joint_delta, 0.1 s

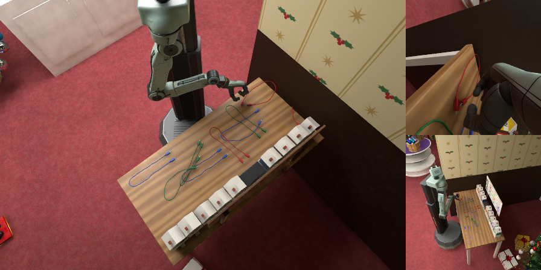R joints -99 -26 129 -14 -52 -39, 86 379 57, 54 40 -74, -60 80 0, 10, tips 22 36 129, 24 77 131, 8 53 90, -13 48 80. Torso joints 668. Base. Camera 920 181 1485, -38 -3 -92, 1 100 -4

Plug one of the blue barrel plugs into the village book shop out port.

R497515483498502504500t500500500i500500500m500500500r500500500
